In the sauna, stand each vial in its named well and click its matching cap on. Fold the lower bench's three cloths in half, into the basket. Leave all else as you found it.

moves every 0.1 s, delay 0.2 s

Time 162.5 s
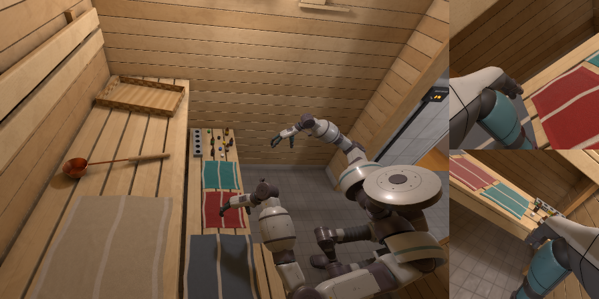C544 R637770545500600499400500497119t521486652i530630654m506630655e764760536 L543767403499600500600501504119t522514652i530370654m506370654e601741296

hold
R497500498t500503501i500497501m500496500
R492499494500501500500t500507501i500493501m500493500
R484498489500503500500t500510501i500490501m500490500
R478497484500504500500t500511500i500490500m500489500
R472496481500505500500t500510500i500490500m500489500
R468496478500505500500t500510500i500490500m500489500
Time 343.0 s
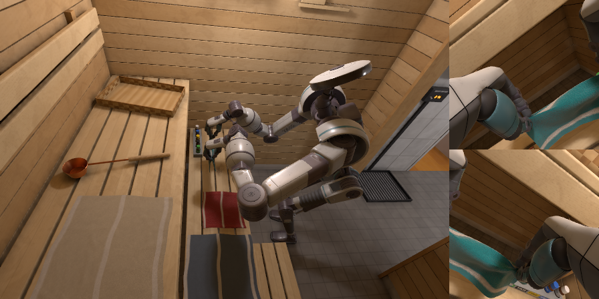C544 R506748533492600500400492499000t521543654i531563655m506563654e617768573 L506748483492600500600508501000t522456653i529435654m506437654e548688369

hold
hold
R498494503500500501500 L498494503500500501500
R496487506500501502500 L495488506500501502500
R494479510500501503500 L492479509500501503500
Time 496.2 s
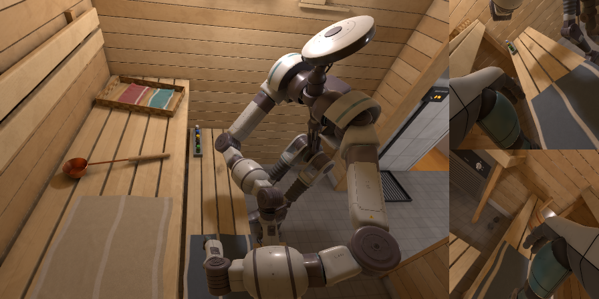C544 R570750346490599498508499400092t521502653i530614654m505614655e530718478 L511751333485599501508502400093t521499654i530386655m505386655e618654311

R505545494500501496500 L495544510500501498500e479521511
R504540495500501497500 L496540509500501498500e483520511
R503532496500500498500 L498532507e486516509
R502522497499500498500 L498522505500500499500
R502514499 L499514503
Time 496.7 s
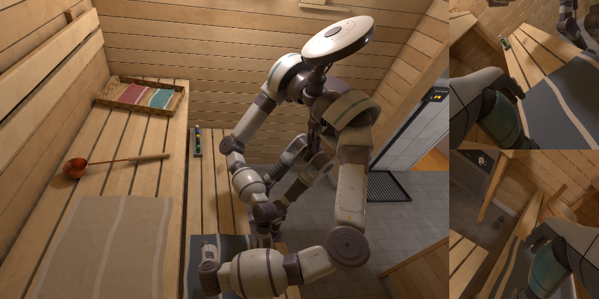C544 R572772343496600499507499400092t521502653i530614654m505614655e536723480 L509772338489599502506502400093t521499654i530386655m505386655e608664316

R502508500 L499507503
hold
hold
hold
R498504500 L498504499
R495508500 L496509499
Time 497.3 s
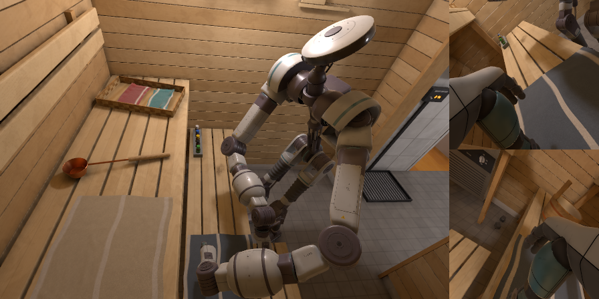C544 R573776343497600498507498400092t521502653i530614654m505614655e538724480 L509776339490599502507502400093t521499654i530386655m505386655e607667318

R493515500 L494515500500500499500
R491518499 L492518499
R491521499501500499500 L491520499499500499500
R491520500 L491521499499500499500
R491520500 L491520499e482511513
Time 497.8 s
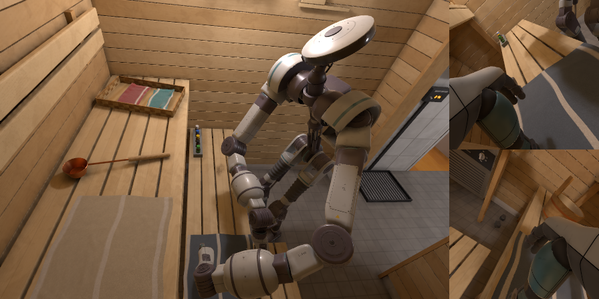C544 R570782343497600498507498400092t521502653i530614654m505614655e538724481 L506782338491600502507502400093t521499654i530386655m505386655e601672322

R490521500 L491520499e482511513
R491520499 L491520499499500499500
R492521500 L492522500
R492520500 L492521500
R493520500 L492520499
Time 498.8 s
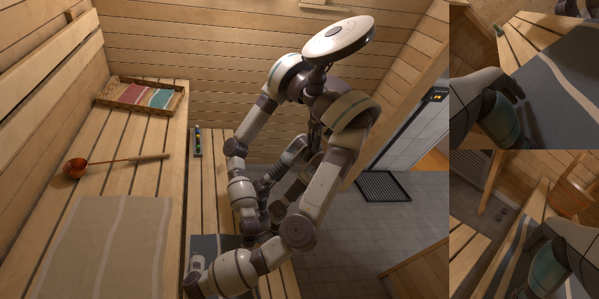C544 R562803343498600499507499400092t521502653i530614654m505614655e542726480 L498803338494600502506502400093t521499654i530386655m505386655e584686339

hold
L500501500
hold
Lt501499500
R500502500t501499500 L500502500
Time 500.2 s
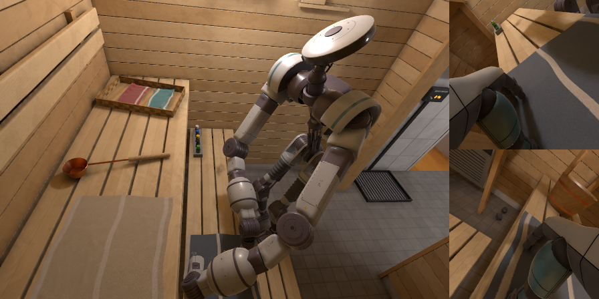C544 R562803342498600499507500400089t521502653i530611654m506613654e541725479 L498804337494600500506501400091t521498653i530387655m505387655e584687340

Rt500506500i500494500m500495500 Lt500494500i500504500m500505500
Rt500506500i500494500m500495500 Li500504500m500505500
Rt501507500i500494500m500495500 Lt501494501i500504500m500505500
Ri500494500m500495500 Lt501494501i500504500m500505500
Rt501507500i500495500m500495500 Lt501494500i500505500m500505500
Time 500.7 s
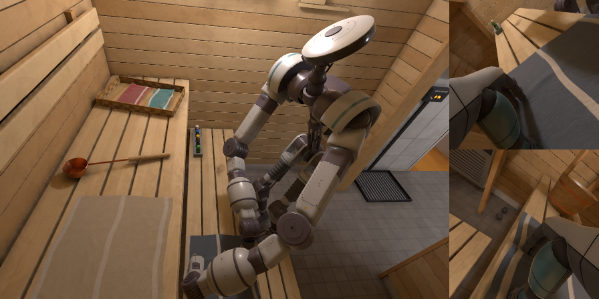C544 R562803343498600499507500400077t521506653i530602654m506605654e541725479 L498804337494600500507501400080t521494653i530393655m506395655e584687340

Rt501507500i500495500m500495500 Lt500496500i500505500m500505500
Rt500507500i500495500m500495500 Lt500496500i500505500m500506500
Rt500507500m500495500 Lt500495500i500505500m500506500
Rt500507500i500495500m500495500 L500503500i500505500m500506500
Rt501507501m500495500 Lt501495500i500505500m500506500
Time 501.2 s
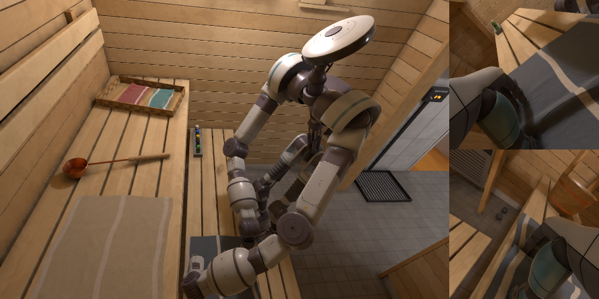C544 R562803343498600499507499400064t521511653i530595654m506598654e541725479 L498804337494600500507501400069t521491653i530399655m506404655e584686340

Ri500496500m500495500 Lt501494500i500505500m500506500
Rt501506500i500496500m500495500 Li500505500m500506500
Rt501506500i500496500m500495500 Lt500494500i500505500m500506500
Rt501506500i500496500m500496500 Lt500494500i500506500m500506500
Rt501507500i500496500m500496500 Lt500494500m500506499
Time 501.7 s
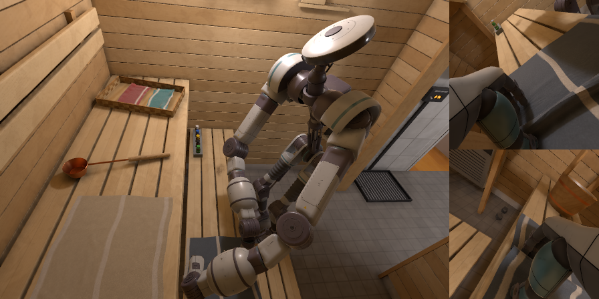C544 R562803343498600499507500400053t521515653i530589654m506590654e541725479 L498804337494600500507501400057t521487653i530405655m506413655e584687340

Ri500496500m500496500 Lt501494500i500506499m500506499
Rt501507500i500496500m500496500 Lt501494500i500506500m500506500
Rt501507500i500496500m500496500 Lt501493500i500505500
Rt501507500i500496500m500496500 Li500504500m500505500
Rt501507500i500496500m500496500 Lt500493500i500506500m500506500
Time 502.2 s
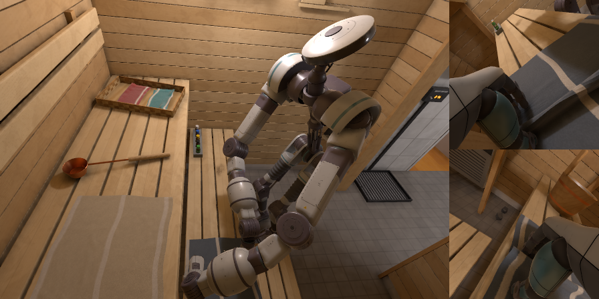C544 R562803343498600500507500400044t521518653i530583654m506584654e541725479 L498804337494600500507501400043t521481653i530413655m506422655e584687340

Rt501507500i500496500m500496500 Lt500493500
Rt501508500i500496500m500496500 Lt500493500i500505500m500505500
Ri500496500m500496500 Lt501493500i500506500m500506500
Rt501508500i500495500m500495500 Lt501493500i500506500
Rt500509500i500495500m500495500 Lt501492500i500506500m500506500
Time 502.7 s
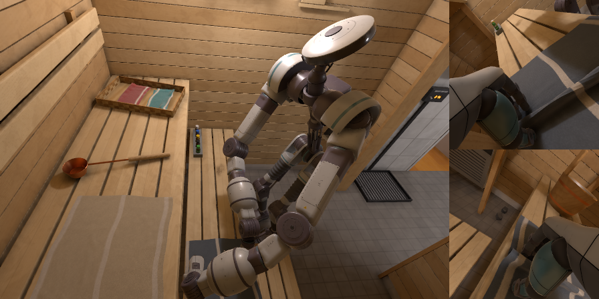C544 R562803343498600499507500400033t521523654i530577654m506577654e541725479 L498804337494600500507501400030t521475653i530420655m506430655e584687340

Ri500495500m500495500 Lt500493500i500507500m500506500
Rt501509499i500495500m500495500 Lt500492500i500507500m500506500
Rt501510499i500495500m500495500 Lt500492500i500507500
Rt501510499i500495500m500495500 Lt500493499i500508499
Ri500495500m500495500 Lt500493500i500508499
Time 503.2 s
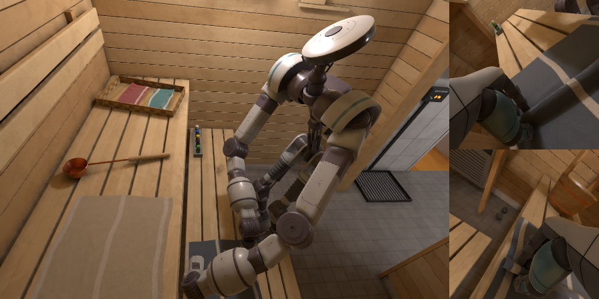C544 R562803343498600499507500400020t521529654i530570655m506570654e541725479 L498804338494600501506501400013t521466654i530427656m506438655e584687340

Rt501507500i500494500m500495500 Lt500493500i500508499
Rt501507500i500494499m500495500 Lt500494500i500506499
R500504500t501508500m500495500 Lt500493500i500505499
Rt501509499 Lt500492499
Rt501510499 Lt501491499
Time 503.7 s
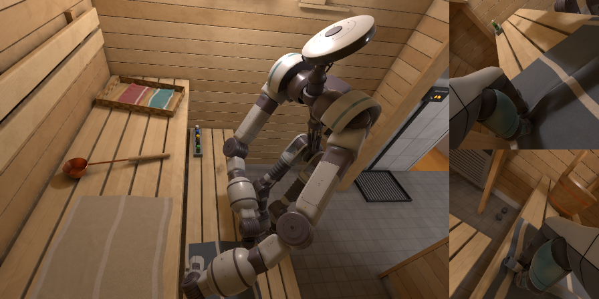C544 R562803343498600499507499400005t521536654i530561654m506562655e541725479 L498804337494600500507501400000t521458654i530438655m506440655e584687340

Rt500510499 Lt501490499
Lt501491498i500505499m500502499
Rt500509499 Lt501485496i500509497m500504498
Rt501509499 Lt502480493i499512495m501505497
Rt501505499i500499500
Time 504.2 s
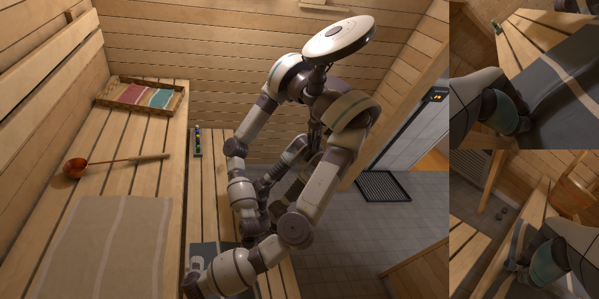C544 R562803343498600499507499400000t521543654i530562655m506561655e541725480 L498804337494600500507501400000t521456655i530438655m505440655e584686340

Rt501510497i500495498m500498499
Rt502515495i499491497m500496498
Rt502519494i499489496m501495497 Lt502481494
hold
hold
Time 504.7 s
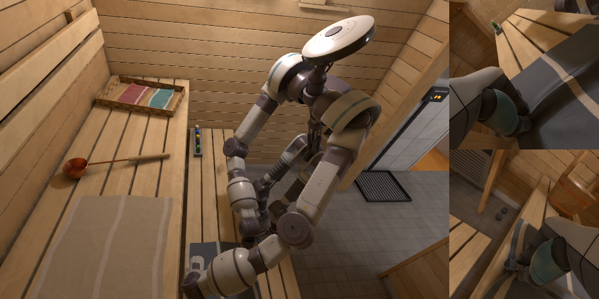C544 R562803343498600499507499400000t520545654i529563655m506560654e541725480 L498804337494600500507501400000t521455654i529437655m506440654e584686340

Rm500496498
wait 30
R500502500t503517495i500490496 L501502502t502483495i500512496
R501499500t502516495 L502499502i500511496
R504493500500501499500t502515496i500491497 L505492501t502484495e508490488
R507485501i499492497m500497498 L508484501501500499500t502485495i499510496m500503498
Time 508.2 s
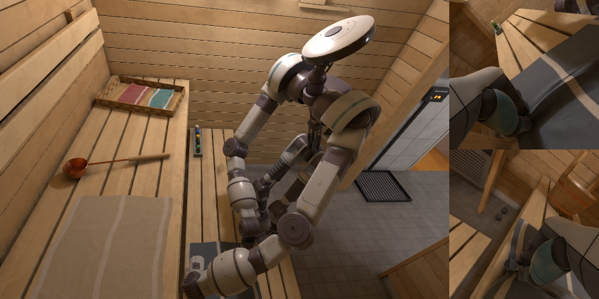C544 R562803343498600499507499400000t520545654i530562654m506560654e541725480 L499804338494600501506501400000t521455654i530437655m506440654e585686339

R508479501500500499500t502514496 L510478501
R509479501i499492497 L510477503
R507478500499500499500m501497499 L509477502
R507478500 L508478501t501486496i499509497
R506477500 L507477500m500503499
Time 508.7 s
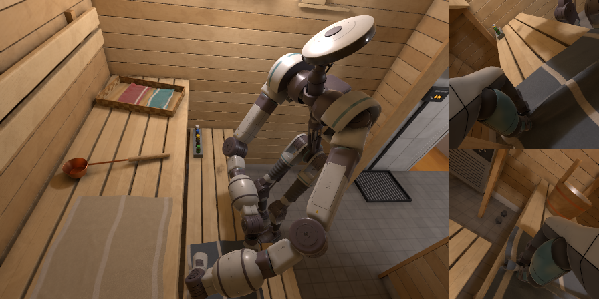C544 R566793343499600498507498400000t520545654i530562655m506560654e540725481 L503793338495600501507501400000t521455654i530437655m506440654e593678329

R506477499e493495497 L506476500e513483486
R505476499e493495497 L506476500501500500500e512483487
R505476500501500501500i499493497 L505477500501500501500e512484488
R504476500 L505477500
R505476500 L505476501
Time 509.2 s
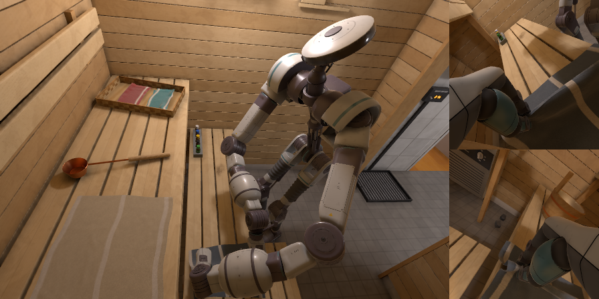C544 R569781343499600498506498400000t520545654i530562655m506560654e537724481 L506781338494600501507502400000t521455654i530437655m506440654e600670322

R505477500 L505476500
R505477500 L505477500500500500500
R505476500500500501500 L505477500
R505476500 L505476500500500501500e511485491
R505476500 L506476500e511485492
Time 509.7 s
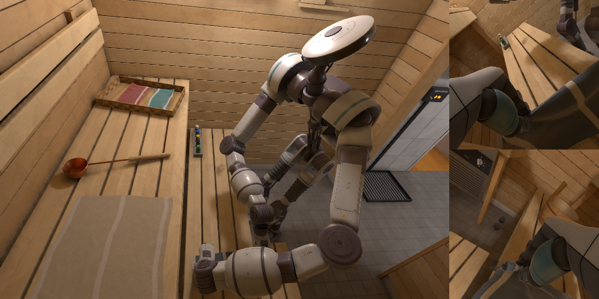C544 R571769343498600498506498400000t520545654i530562654m506560654e536722480 L508769339493600501507501400000t521455654i530437655m506440654e607663317

R504477500 L506477500e511486493
R503482500 L504482500
R502489500 L503490501
R501495500 L501495500
hold
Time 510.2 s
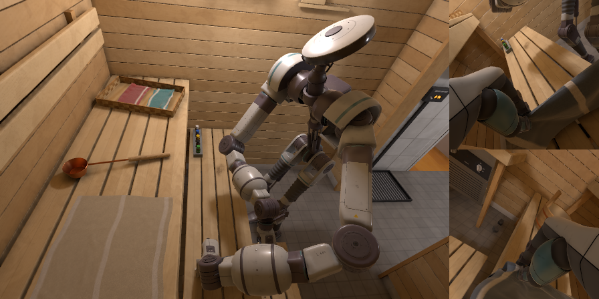C544 R573759343497600498507498400000t520545654i530562654m506560654e534720478 L511759339492600501507502400000t521455654i530437655m506440654e612657313

hold
hold
hold
hold
L499501501
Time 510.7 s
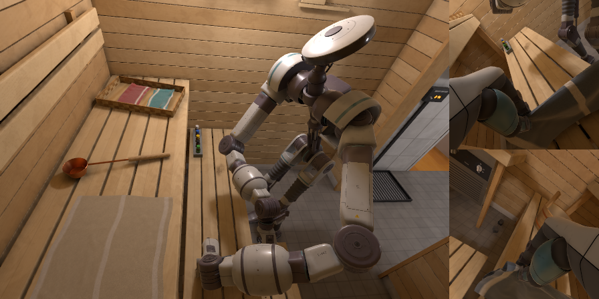C544 R573758343498600498507498400000t520545654i530562654m506560654e534720478 L511758339492600501507502400000t521455654i530437655m506440654e612657313

hold
hold
hold
hold
hold
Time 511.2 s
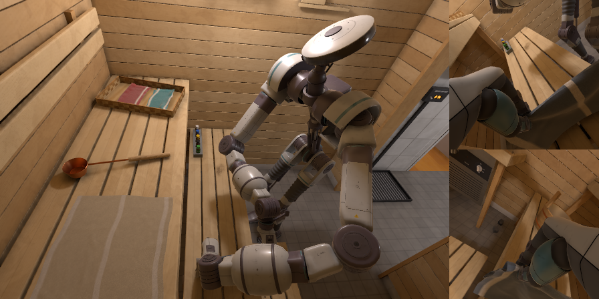C544 R573758343498600498507498400000t520545654i530562654m506560654e534720478 L511758339492600501507502400000t521455654i530437655m506440654e612657313

hold
hold
hold
hold
hold
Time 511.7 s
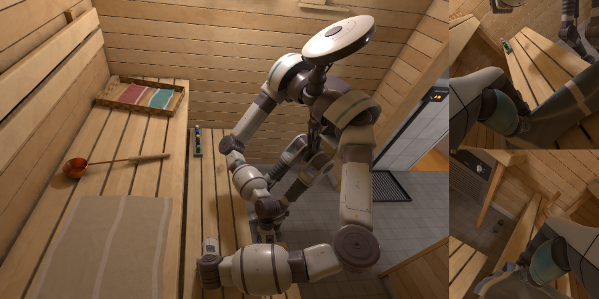C544 R573758343498600498507498400000t520545654i530562654m506560654e534720478 L511758339492600501507502400000t521455654i530437655m506440654e612657313

hold
hold
hold
hold
hold
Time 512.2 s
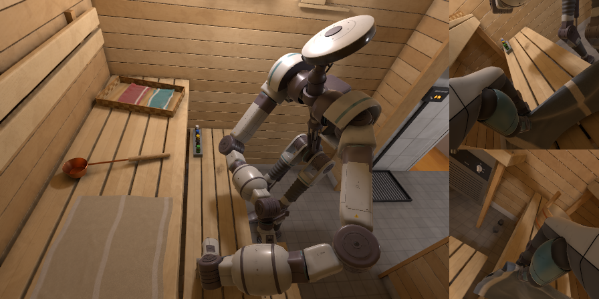C544 R573758343498600498507498400000t520545654i530562654m506560654e534720478 L511758339492600501507502400000t521455654i530437655m506440654e612657313

hold
R499496500500499501500 L500496499
R498491501500498501500 L499491498500499501500
R497483502500497501500e489492498 L498483496500497501500
R496477503500496501500e485490498 L498477496500496501500
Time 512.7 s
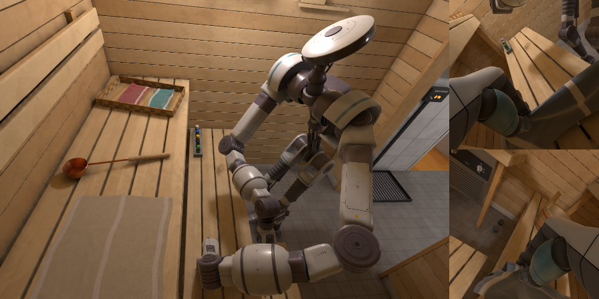C544 R573757343497600498508498400000t520545654i530562654m506560654e533720478 L510757338492600501507502400000t521455654i530437655m506440654e612656313

R495469504499495502500e483487497 L497469494500495501500
R494465505499494502500e483485497 L497465492500494501500
R493462505500494502500e482483495 L496462492500494501500
R493463505500494502500e483483494 L497463492500494501500
R493463504500494501500e483483494 L496463493500494501500
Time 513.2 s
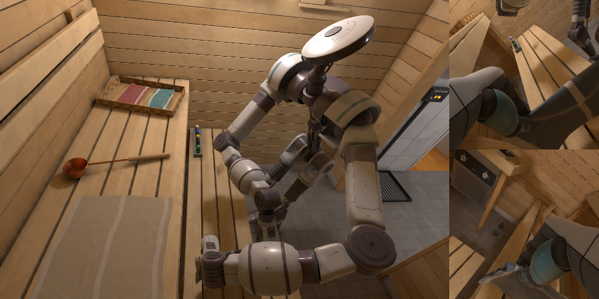C544 R570741345494600496517498401000t520545654i530562654m506560654e525713476 L509741335490599500517502401000t521455654i530437655m506440654e618649310

R493463504500494501500e483481494 L496463492500494502500
R493463505500494502500 L496463492500494502500
R493463504500494502500 L497463491500494501500e510483496
R492462503500494502500 L497463491500494501500e508483497
R492463503500494502500 L496463491500494501500e508484497
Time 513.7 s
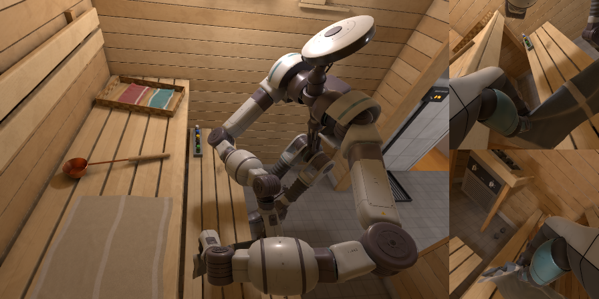C544 R566722348491599495528498404000t520545654i530562654m506560654e516704474 L507722331487599498527502404000t521455654i530437655m506440654e624641307

R491462502500494502500 L496463490500494501500e508486498
R491465502500494502500 L497465491500494501500e508488498
R490462501500494502500 L495462490500494502500e508486498
R490464502500494502500 L496465489500494502500e507487498
R489464501500494502500 L496464488500494501500
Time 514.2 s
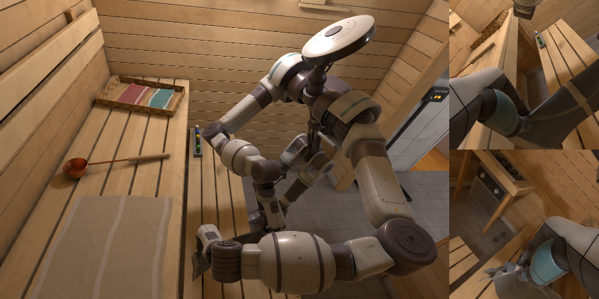C544 R562703349488599493538498408000t520545654i530562654m506560654e509693470 L505703326485599497537503407000t521455654i530437655m506440654e628633306

R488463500500494502500 L495462488500494501500
R489464500500494502500 L495464489500494501500
R488464500500494502500 L496465489500494502500
R488464500500494502500 L496464489500494502500e506486500
R488464500500494502500 L496464488499493502500
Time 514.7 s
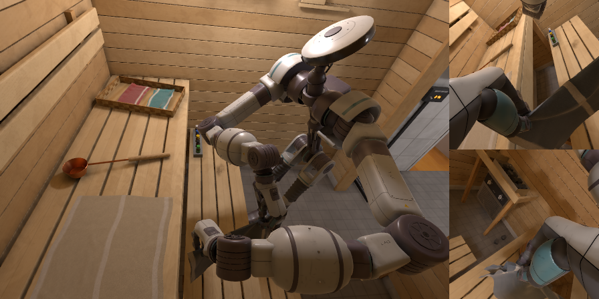C544 R556684350485598491548500412000t520545654i530562654m506560654e503681466 L502684320483598495547504412000t520455654i530437655m506440654e631628306

R488464500499494502500 L495463488499493502500
R488466500500494502500 L496466489500494501500
R487465500500494503500 L494466489500494501500
R486466500500494503500 L492466490500494502500e499486501
R484468501499494502500 L491469491500494502500
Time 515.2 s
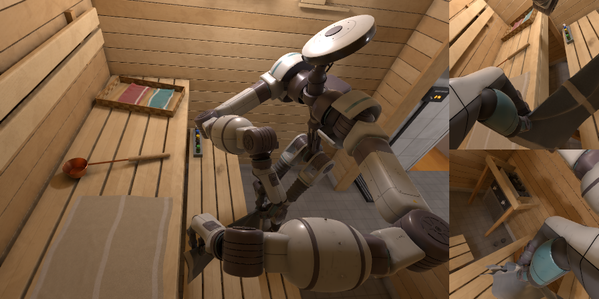C544 R550666350482598489558501418000t520545654i530562654m506560654e499668463 L500666314481598493557505418000t520455654i530437655m506440654e631622306

R482470502499494502500 L489469492500494502500
R480472503500494502500 L487473494500494501500
R478474504500494502500 L484474495499494501500
R475476504500495502500 L483476496499495501500
R474479504501497501500 L481478497500496502500
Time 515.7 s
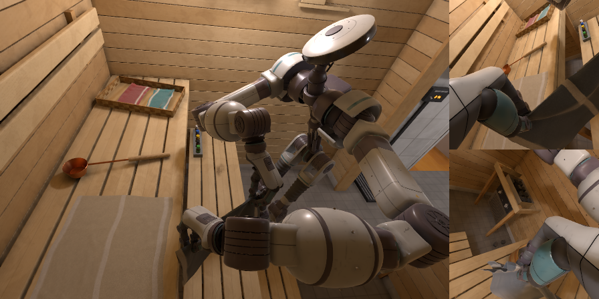C544 R541650351480597486566503425000t520545654i530562654m506560655e495658463 L494651311480597491565507424000t520455654i530438655m506440654e628616307

R472480505501498501500 L478479498500496502500e483488504
R471481506501497501500 L477481499500497501500
R469483507501497501500 L475483501500497501500
R467485507501497501500 L473486502500497501500
R465488507501497501500e490487510 L471488502500496502500
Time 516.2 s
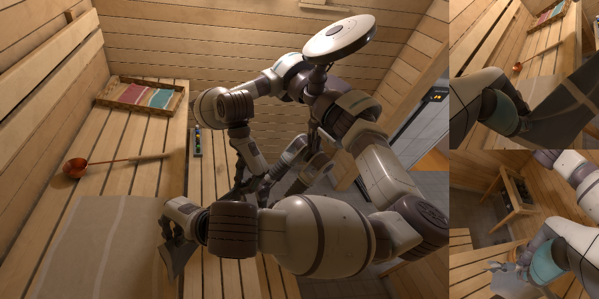C544 R526640354479597486571505429000t520545654i530562654m506560655e492650466 L483640310478597490569508429000t520455654i530438655m506440654e617611309

R464488507500497501500e486478516 L470487503500497502500e474491508
R464488508500497501500e487478517 L470489503500497501500
R464485508500497501500 L470485504499497502500
R465489509501497501500 L471489504499496501500
R465490508501497501500 L471489503500496501500
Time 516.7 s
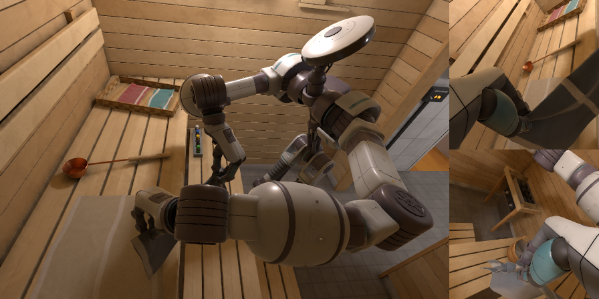C544 R508634358479597485575506434000t520545654i530562654m506560655e487641472 L467634311477597489573510433000t520455654i530438655m506440654e604607313

R468490506 L473489502500497501500
R473491505501498501500e495483508 L477492502500498502500
R481493504e495481510 L484494502499498502500
R489495503500499501500e495483510 L491495501
R496497502
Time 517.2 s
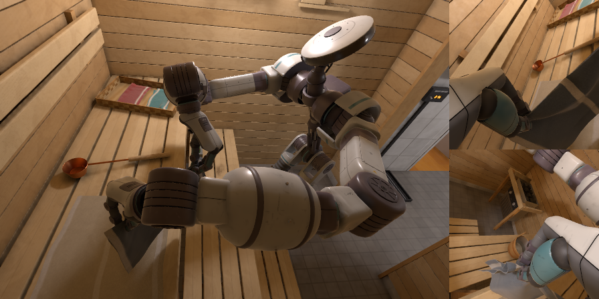C544 R493629361479597486577508437000t520545654i530561654m506560655e485634476 L455629312476596488576511436000t520455654i530438655m506440654e592605319

hold
R500500499
hold
hold
hold
